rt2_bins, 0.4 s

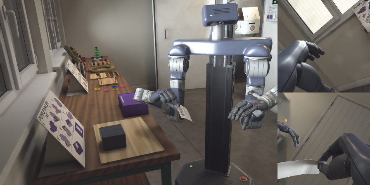R 444 -96 947, 30 81 -50, 17 47 86, 0, tips 15 41 123, 17 51 125, 6 45 63, -10 43 56, -22 42 51. L 435 171 903, 55 -38 -74, -61 43 -67, 90, tips 14 6 125, 21 -99 125, 4 -99 125, -12 -100 121, -28 -99 105. Base. Camera 1408 256 1346, -83 -47 -30, -48 88 -7

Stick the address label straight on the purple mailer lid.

0 128 128 162 128 128 128 255 128 128 128 128 128 128 128 128 128 128 128 128 128 128 128 129 128 162 128 128 128 17 128 128 128 128 128 128 128 128 128 128 128 128 128 128 128 128 128 128
